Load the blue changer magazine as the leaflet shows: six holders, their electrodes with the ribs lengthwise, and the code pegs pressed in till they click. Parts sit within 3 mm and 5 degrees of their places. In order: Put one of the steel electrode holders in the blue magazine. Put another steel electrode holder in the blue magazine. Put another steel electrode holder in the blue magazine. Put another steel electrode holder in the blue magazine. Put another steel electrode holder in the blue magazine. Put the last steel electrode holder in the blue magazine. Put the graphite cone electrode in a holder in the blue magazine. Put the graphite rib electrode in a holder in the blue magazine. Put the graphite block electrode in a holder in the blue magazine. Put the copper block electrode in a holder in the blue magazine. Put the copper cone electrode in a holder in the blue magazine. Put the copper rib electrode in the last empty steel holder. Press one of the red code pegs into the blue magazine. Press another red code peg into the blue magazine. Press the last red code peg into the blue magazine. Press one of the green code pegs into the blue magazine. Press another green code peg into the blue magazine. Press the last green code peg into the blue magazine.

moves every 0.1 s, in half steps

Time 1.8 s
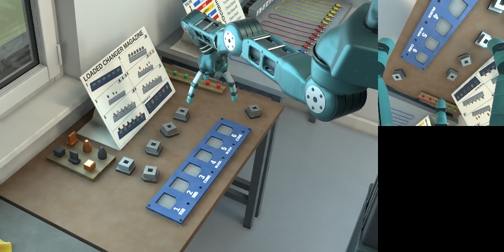C539 R534743604500600500408500539148t500416653i573542653m427542653e549665556

hold
B500500496
B500500487
B500500473
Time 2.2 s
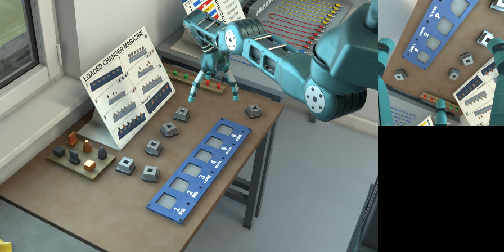C539 R537743606500600500409500541148t500416653i573542653m427542653e550665557

R503500502 B500500459
B500500446
B500500436
B500500429
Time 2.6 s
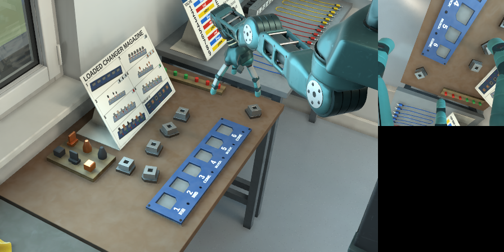C539 R559743616500600500416500555148t500416653i573542653m427542653e563665565

R503500499 B500500424
B500500421
B500500420
B500500424
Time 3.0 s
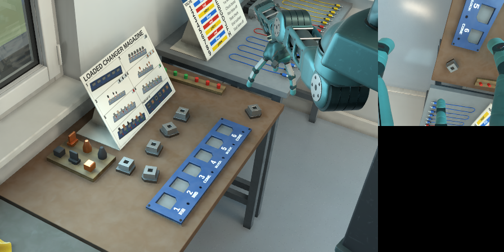C539 R589743623500600500429500570148t500416653i573542653m427542653e584665573

B500500429
B500500437
B500500446
R496500500 B500500457
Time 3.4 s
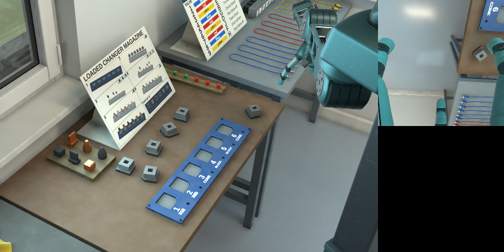C539 R619743624500600500444500583148t500416653i573542653m427542653e603665576

B500500471
B500500484
R496498500 B503500496
B511500500
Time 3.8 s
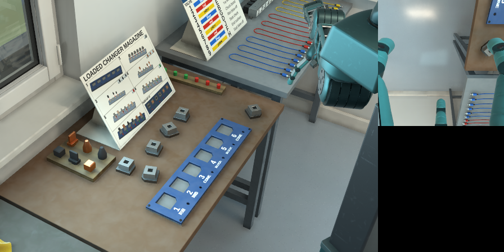C539 R624743624500600500448500585148t500416653i573542653m427542653e609665576

R496500502 B523500501
B535500501
B546500501
B555500500
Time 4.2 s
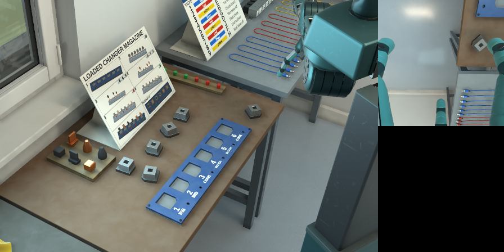C539 R616743637500600500448500585148t500416653i573542653m427542653e601665587

B561500500
B566500500
B568500500
B570500500
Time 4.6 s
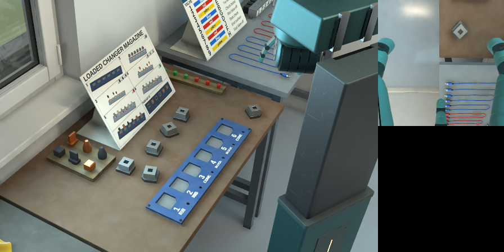C539 R602743661500600500448500585148t500416653i573542653m427542653e587665610

B568500500
B565500500
B558500500
B551500501
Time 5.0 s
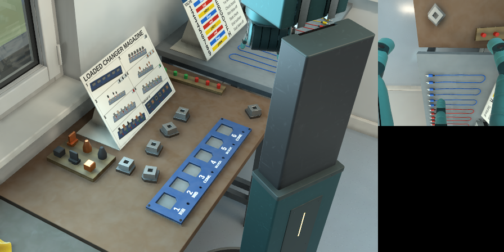C539 R588743683500600500448500585148t500416653i573542653m427542653e573665633

B542500501
B531500500
B519500500
B507500501
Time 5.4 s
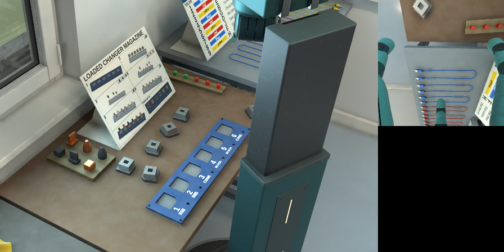C539 R581744693500600500448500585148t500416653i573542653m427542653e566665645

B496500509
B487500522
R500496496 B479499538
B471499552
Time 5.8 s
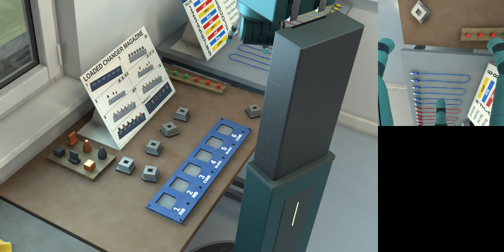C539 R574743689500600500441500581148t500416653i573542653m427542653e563665641

B465498563
R499500497 B460498571
R499498497 B458497576
B458497576
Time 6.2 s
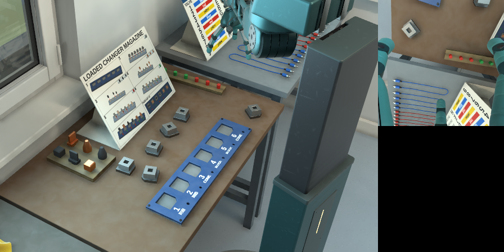C539 R553743673500600500426500567148t500416653i573542653m427542653e553666626

B459497575
B462498568
B467498559
R501502503 B473499548
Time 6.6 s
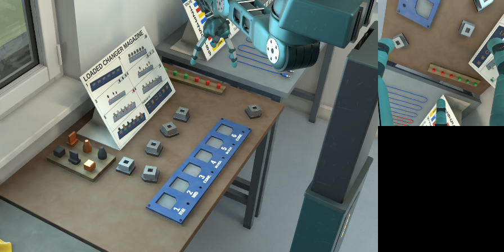C539 R540743658500600500416500554148t500416653i573542653m427542653e546665609

R501502503 B481499534
B490500518
R501502503
R500502504
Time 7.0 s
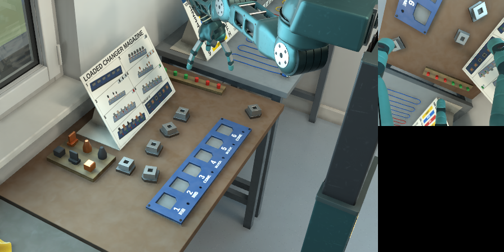C539 R536743652500600500412500548148t500416653i573542653m427542653e545665603

hold
R500500500
hold
hold
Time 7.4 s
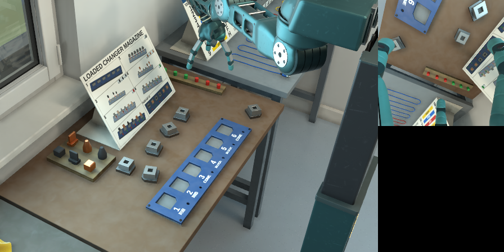C539 R536743652500600500412500548148t500416653i573542653m427542653e545665603

hold
hold
R492506498498496499500t500503500i498499500m502499500
R485510491498490499500t500508500i493496500m507496500
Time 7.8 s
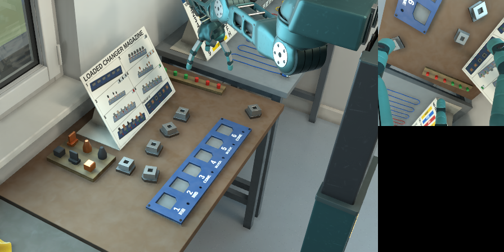C539 R535744652500600499411501547148t500418653i571541653m429541653e545667603

R475518480496482500500t500512500i490494500m510494500
R467520477494476499500t500510500i490495500m510495500
R460530470492470498500t500508500i491495500m509495500
R453534466493466496500t500505500i491495500m509495500
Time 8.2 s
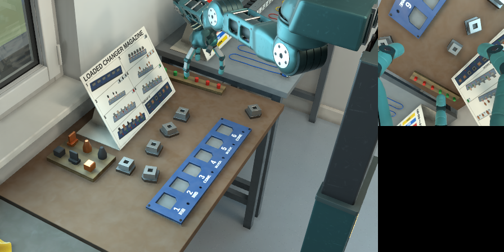C539 R528749646502600495404503529120t500431653i559534653m441534653e540671600

R448536463493464496500t500505500i491495500m509495500
R446536462492462498500t500506500i491495500m509495500e469562459
R447536460493460500500t500507500i491495500m510495500e472576457
R450536460496462500500t500508500i490494500m510494500e474568458
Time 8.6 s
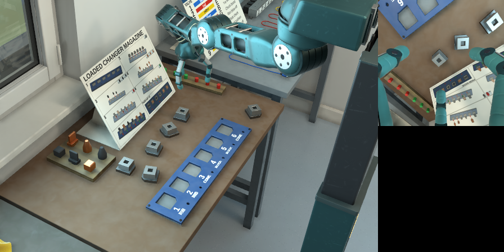C539 R517756638506599491400506502098t500439653i548528653m452528653e533682592

R449536457496462500500t500508500i490494500m510494500e476558455
R449536457496462500500t500508500i490494500m510494500e477550453
R449534457497460501500t500508500i490494500m510494500e480552452
R450532455498460503500t500508500i495497500m505497500e484552450
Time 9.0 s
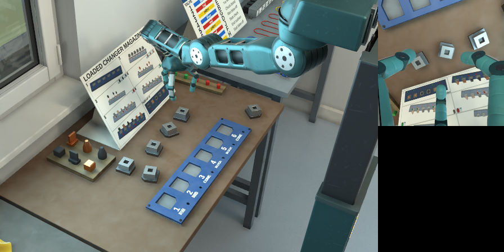C539 R506763629508599490404506474073t500449653i536521653m464521653e528693583

R452532452498460503500t500510500i495497500m505497500e489554449
R453532450498460503500t500512500
R454532448499460502500t500503499i494497498m506497498
R456530449501460503500t500511497i484491495m516491495
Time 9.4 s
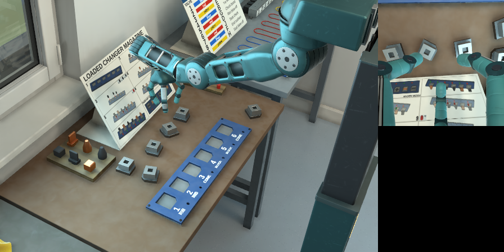C539 R497770618509599492415504447058t500459652i531518652m469518652e526703572

R457532448500460504500t500502500i499499500m501499500
R458532446500460504500t500509499i494496499m506497499
R458530446500460504500t500499501i508505502m492505502
R459530444501460506500
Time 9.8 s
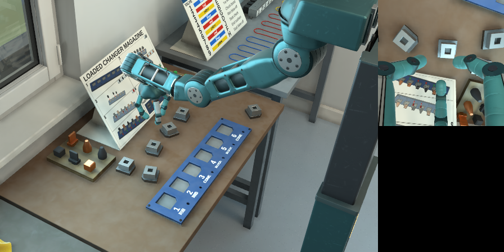C539 R488776607509599494434501425049t500465652i528516652m472516652e526712562

R459530444500458507500
R459530444499458506500
R458528446499456506500
R458530446500454507500
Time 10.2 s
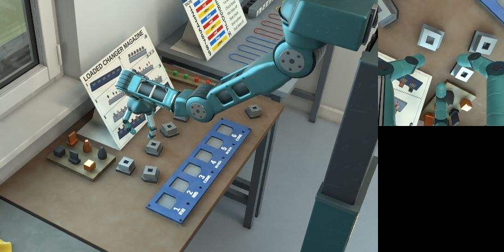C539 R479782596506600496460499408057t500463652i532519652m468518652e527718553

R458530446500452507500
R459528444500452507500
R460528447501454506500
R463532449503456507500
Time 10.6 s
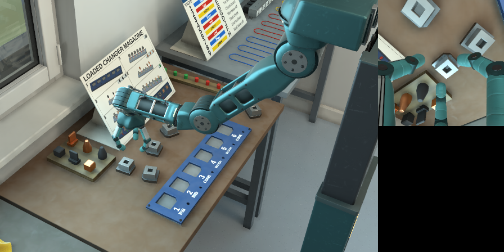C539 R472788586503600498489498401057t500463652i532519652m468518652e529722545

R469532459503462507500
R479530469501472506500
R487524480501482503500
R495520490
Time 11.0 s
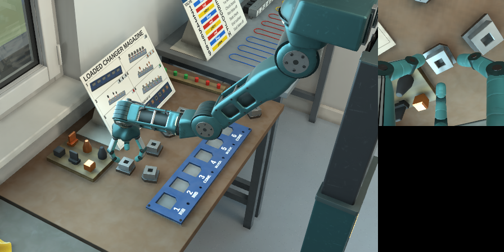C539 R467794579501600500512500401057t500463652i532519652m468518652e530724541

R498512496
R498506499499500502500
hold
hold
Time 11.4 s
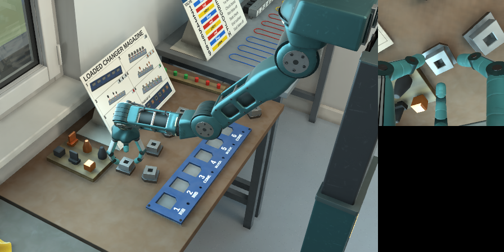C539 R467796578500600500512500401057t500463652i532519652m468518652e530724541

R499514502
R499532502
R499540502
R499536502
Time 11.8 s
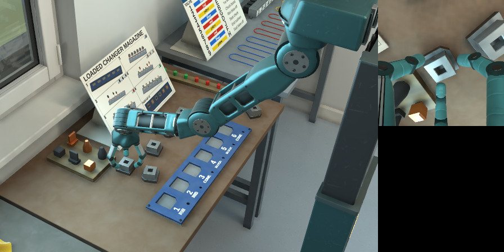C539 R466802579500600500512500401057t500463652i532519652m468518652e528722542

R500522500
R500506500502500501500
hold
hold
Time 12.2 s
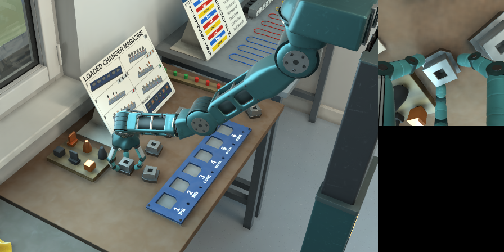C539 R466803579500600500512500401057t500463652i532519652m468518652e527721542

Rt500502500i498499500m502499500
Rt500508500i493496500m507496500
Rt500511500i490494500m510494500
Rt500510500i490495500m509495500
